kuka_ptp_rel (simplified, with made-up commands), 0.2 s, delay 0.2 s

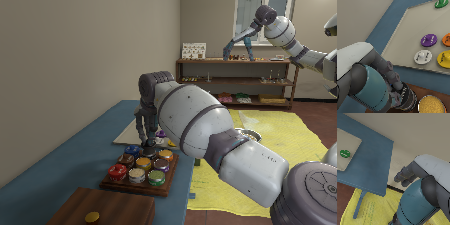R joints 117 76 -43 126 -97 97 -135, 591 -364 1117, 0 0 -100, 100 0 0, 119, tips 21 -14 152, 30 130 154, 6 130 155. L joints 98 61 -49 99 80 -71 -1, 803 343 899, 0 0 -100, -84 54 0, 4, tips 21 -44 153, 34 -68 155, 9 -69 154. Torso joints 285. Base. Camera 439 960 1265, 39 -85 -35, -91 -40 -2

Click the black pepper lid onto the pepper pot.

L: PTP_REL {A1 -1.15, A2 0.11, A3 -0.13, A4 0.10, A5 -0.47, A6 1.11, A7 -0.16}
L: GRIP(0.0)
